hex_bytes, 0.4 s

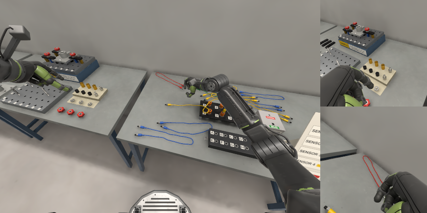R 148 471 536, -31 94 15, -17 -21 96, 14, tips 17 27 106, 17 67 108, 6 43 74, -10 40 66, -21 39 60. L -362 282 370, 36 88 30, 64 0 -76, 48, tips 15 -4 124, 15 -90 125, 7 -44 75, -10 -40 66, -21 -39 59. Base. Head 0 48. Camera 619, 0 75 67, 100 0 0

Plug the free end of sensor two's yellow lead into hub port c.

8C98C8A7F8F29BAAC9DBF8008008008008008008008008008008008008008008007FD7FD8008008008007F7800800800800800800800800800800800800800800800800800800800800
